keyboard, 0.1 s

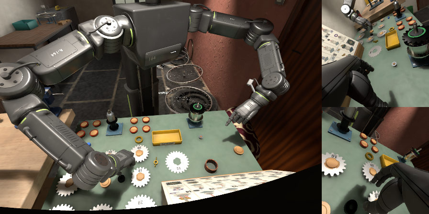R -140 536 266, 0 100 1, 46 -1 89, 40, tips 13 13 105, 19 66 106, 5 66 105, -8 34 56, -18 33 50. L 322 474 449, -8 99 13, 85 -1 53, 60, tips 13 11 103, 13 -87 104, 5 -36 62, -9 -34 55, -18 -33 50. Base. Camera 1404, 0 66 75, 100 0 0

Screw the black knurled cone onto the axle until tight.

R> a3 f2 s3 x1
